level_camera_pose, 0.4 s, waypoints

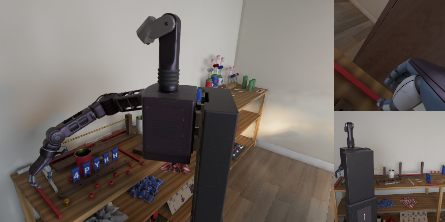R -493 615 708, 6 100 6, -65 8 -75, 26, tips 12 20 104, 17 59 105, 4 59 105, -11 59 102, -23 62 92. Base. Camera 701, 1 37 93, 100 -3 0
R377654427506600506435508425026t500500500i500500500m500500500r500500500l500500500 B500500500

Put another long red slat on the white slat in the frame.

R375661425505600506438508422026m500500499
